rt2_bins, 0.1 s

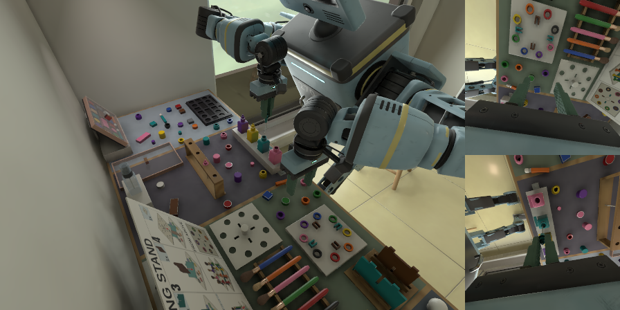R 330 10 195, 0 0 -100, 100 9 0, 11. L 410 303 172, 0 0 -100, 100 10 0, 48. Base. Camera 728 602 666, -30 -67 -68, -90 43 -3

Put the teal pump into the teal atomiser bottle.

0 129 128 126 128 128 128 237 128 128 128 128 128 128 143 128 128 128
